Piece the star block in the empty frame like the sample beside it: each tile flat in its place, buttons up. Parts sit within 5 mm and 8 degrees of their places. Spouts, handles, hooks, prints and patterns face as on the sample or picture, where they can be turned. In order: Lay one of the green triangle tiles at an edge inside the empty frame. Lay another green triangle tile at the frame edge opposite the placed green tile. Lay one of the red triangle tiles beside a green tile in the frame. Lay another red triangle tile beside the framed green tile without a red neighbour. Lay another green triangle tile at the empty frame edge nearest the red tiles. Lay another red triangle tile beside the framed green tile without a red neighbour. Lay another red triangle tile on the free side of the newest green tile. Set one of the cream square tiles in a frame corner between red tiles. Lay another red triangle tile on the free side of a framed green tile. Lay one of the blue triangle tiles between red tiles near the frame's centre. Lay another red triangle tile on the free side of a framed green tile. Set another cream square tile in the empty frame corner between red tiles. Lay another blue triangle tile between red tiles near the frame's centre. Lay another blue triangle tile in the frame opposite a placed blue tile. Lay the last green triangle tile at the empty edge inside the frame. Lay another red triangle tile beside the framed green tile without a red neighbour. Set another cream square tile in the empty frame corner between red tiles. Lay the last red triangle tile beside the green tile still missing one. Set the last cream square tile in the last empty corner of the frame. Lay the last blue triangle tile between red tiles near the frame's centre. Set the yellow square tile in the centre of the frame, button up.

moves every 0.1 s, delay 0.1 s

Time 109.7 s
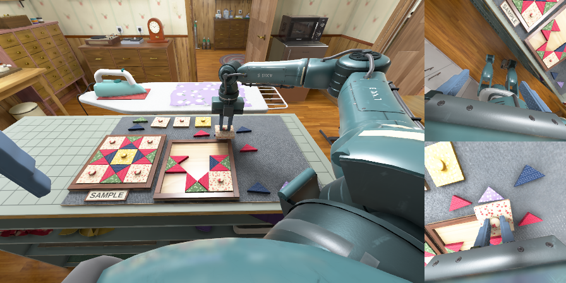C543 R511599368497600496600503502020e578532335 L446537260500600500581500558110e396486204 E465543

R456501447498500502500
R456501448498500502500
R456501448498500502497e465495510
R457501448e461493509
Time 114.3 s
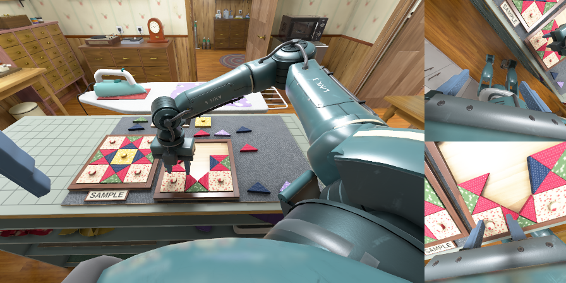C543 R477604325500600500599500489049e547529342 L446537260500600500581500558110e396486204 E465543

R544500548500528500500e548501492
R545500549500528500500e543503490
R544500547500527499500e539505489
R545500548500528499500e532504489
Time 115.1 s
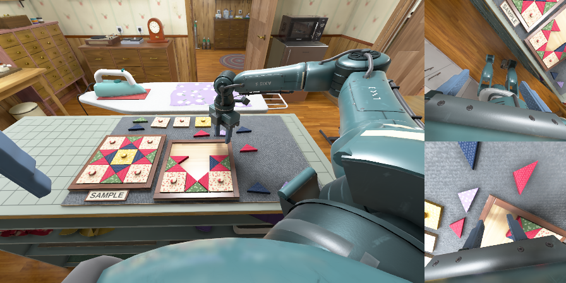C543 R513604365500600499560499420049e579532335 L446537260500600500581500558110e396486204 E465543

R542502545501526499500
R537505540500524500500
R529509531500518500500e497502502
R520510522501512500500e496499502
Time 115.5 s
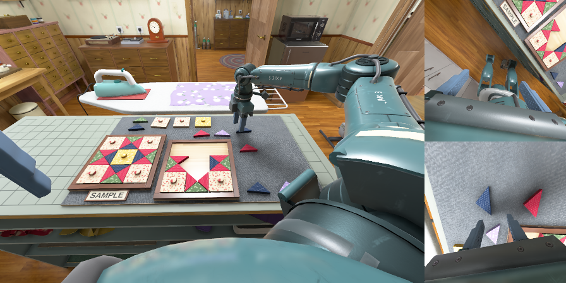C543 R533605386500600499522499403049e582534333 L446537260500600500581500558110e396486204 E465543

R510509512501506499500e496500502
R503507504
R499504500500501500500
hold
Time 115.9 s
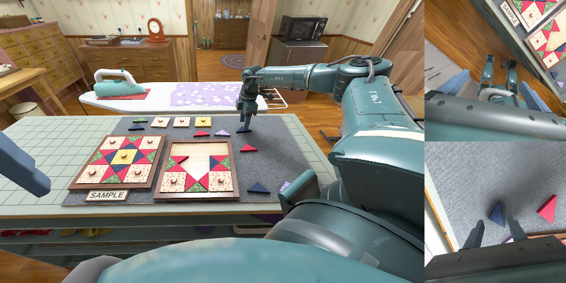C543 R536609390501600499515499401049e581535334 L446537260500600500581500558110e396486204 E465543

hold
R500500500
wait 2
R500504500
R500508500
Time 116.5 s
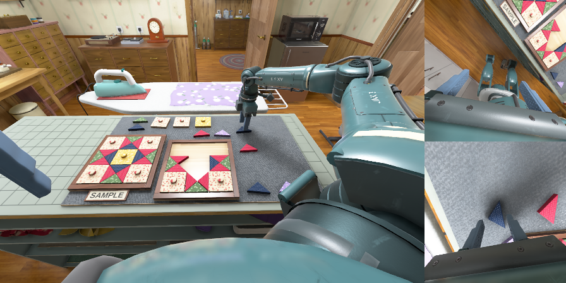C543 R536609390500600499514499401049e581535334 L446537260500600500581500558110e396486204 E465543

R500512500
R500513500
R500511500
R500508500
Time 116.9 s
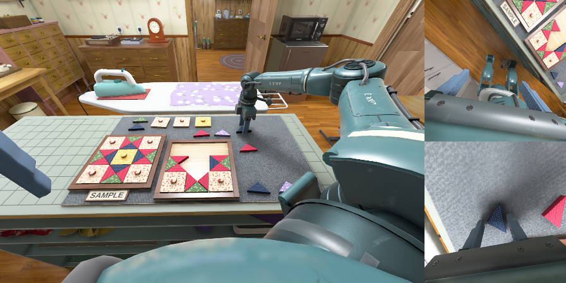C543 R536614390500600499514499401049e580536335 L446537260500600500581500558110e396486204 E465543

hold
hold
hold
R500500500501500500484
hold
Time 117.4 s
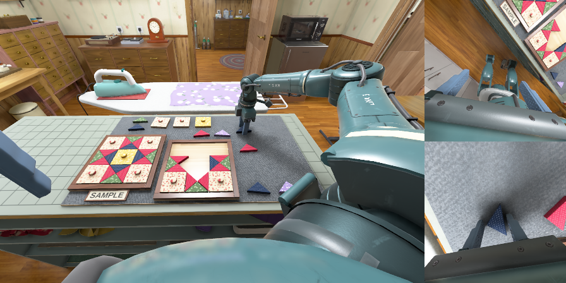C543 R536615390500600499514499401049e580537335 L446537260500600500581500558110e396486204 E465543

hold
hold
hold
R500500500500500500496
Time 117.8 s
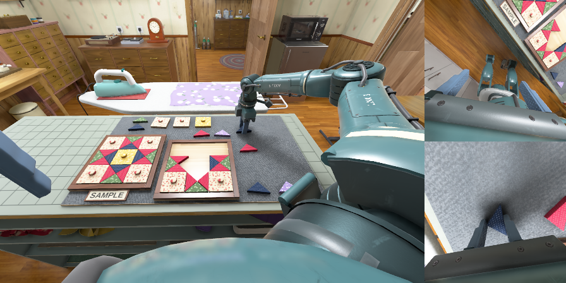C543 R536615390500600500514500401037e580537334 L446537260500600500581500558110e396486204 E465543

hold
hold
R500493500
R500485500
R499477499500499500500
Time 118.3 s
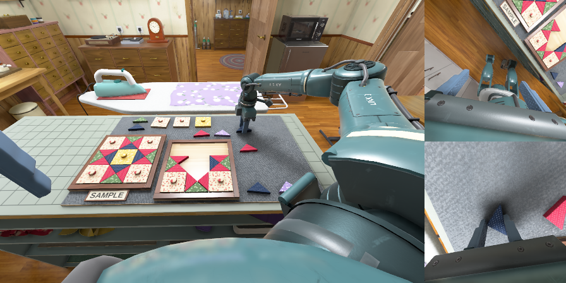C543 R536614390500600500514500401036e581536334 L446537260500600500581500558110e396486204 E465543

R498473498499497500500
R495475493499490499500
R490481487500481499500
R484490480500471500500
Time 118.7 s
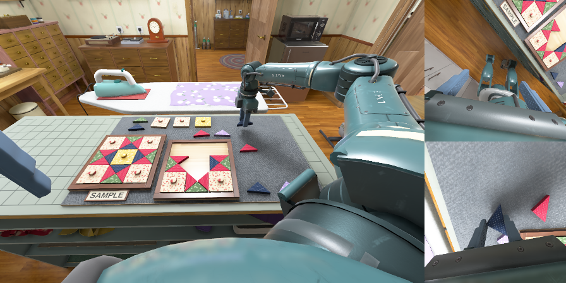C543 R535603388501600499524499403036e582534333 L446537260500600500581500558110e396486204 E465543

R480497475500464500500
R477500472500459500500
R477501471500457500500e501497499
R477501471499457500500e498497501
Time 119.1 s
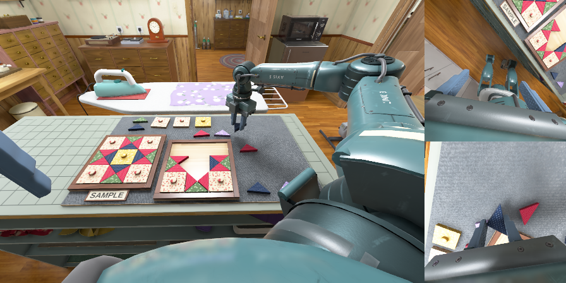C543 R526602377501600500571499430036e584533332 L446537260500600500581500558110e396486204 E465543

R476500471499457500500e496497502
R476500470499457500500e494498503
R476500471500457500500e494497503
R477500471500457500500
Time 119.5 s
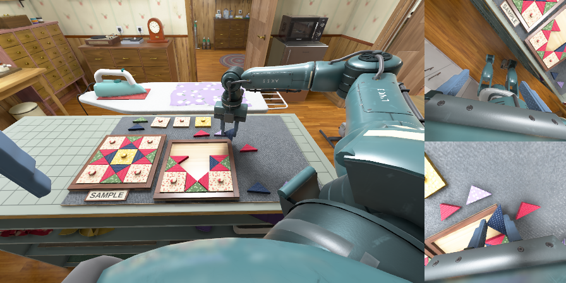C543 R516602365501600500599499486036e582532333 L446537260500600500581500558110e396486204 E465543

R476500470499457500500
R477500471499458500500
R477501471499457501500
R476501470500457501500e486495506
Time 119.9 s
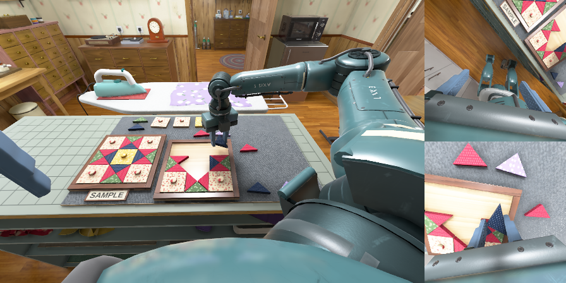C543 R507602352501600500588499547036e578531335 L446537260500600500581500558110e396486204 E465543

R476500470500457500500
R476499471500457500500
R477500471499457500500
R479499474499461501500
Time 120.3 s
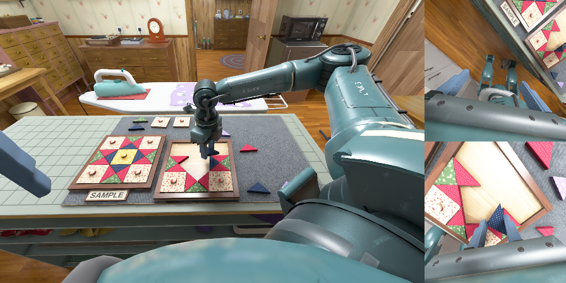C543 R497602339501600500543500590036e570530338 L446537260500600500581500558110e396486204 E465543

R482498477499467500500
R487499484500477500500
R492500490500485500500e491496502
R496500495
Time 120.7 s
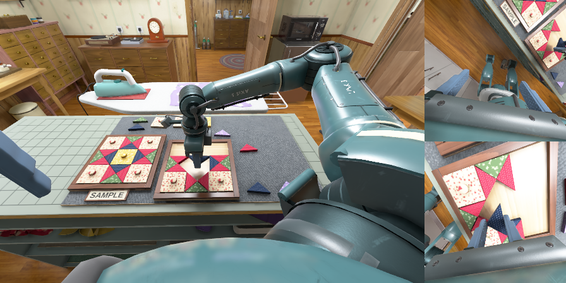C543 R490601331501600500501500600036e562529340 L446537260500600500581500558110e396486204 E465543

R499499499
hold
R500500501500500500500
R500500500
